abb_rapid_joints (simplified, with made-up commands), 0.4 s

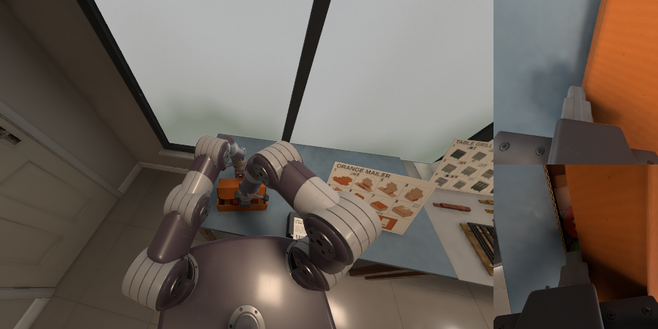R joints -29 11 68 85 1 2 -58, 368 -20 108, 20 11 -97, 98 -8 19, 0. L joints -24 74 -10 81 0 29 -70, 531 -23 81, 8 -4 -100, -99 7 -9, 0. Torso joints 785. Base. Camera 17 -7 873, 60 -6 -80, -9 -100 0
T_ROB_R: MoveAbsJ [-29.0,11.3,68.2,85.2,0.7,1.9,-58.0], v10, fine, tool0;
T_ROB_R: g_MoveTo 0.0;
T_ROB_L: MoveAbsJ [-24.2,74.3,-9.6,80.5,0.3,29.2,-70.4], v10, fine, tool0;
T_ROB_L: g_MoveTo 0.0;
Set_torso [784.7];
Set_base [0.0,0.0,0.0];

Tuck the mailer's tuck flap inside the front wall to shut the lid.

T_ROB_R: MoveAbsJ [-27.9,15.1,62.7,87.1,-5.5,1.4,-52.9], v60, fine, tool0;
T_ROB_L: MoveAbsJ [-24.2,74.4,-9.7,80.4,0.4,29.7,-70.5], v10, fine, tool0;
Set_base [0.1,-0.1,0.0];
